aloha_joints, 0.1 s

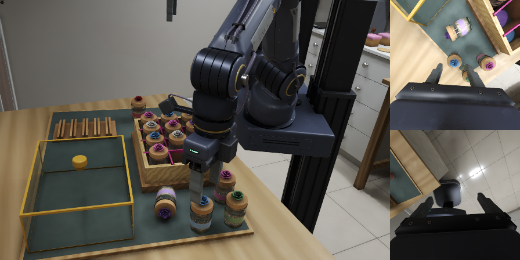R joints -12 13 11 91 -21 85 26, 414 -164 1124, 0 0 -100, 0 -100 0, 110. L joints 41 18 -29 83 1 63 -94, 249 631 976, 0 0 -100, -46 -89 0, 60. Torso joints 510. Base. Camera 266 1158 1384, 2 -87 -48, -100 -6 7
[0.708, 0.310, -0.501, 1.440, 0.016, 1.106, -1.646, 0.55, -0.208, 0.222, 0.183, 1.588, -0.364, 1.480, 0.450, 1.00, 0.510, 0.000, 0.000, 0.000]

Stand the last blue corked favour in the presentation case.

[0.711, 0.319, -0.499, 1.450, 0.019, 1.085, -1.647, 0.55, -0.208, 0.223, 0.183, 1.588, -0.364, 1.480, 0.450, 1.00, 0.510, 0.000, 0.000, 0.000]
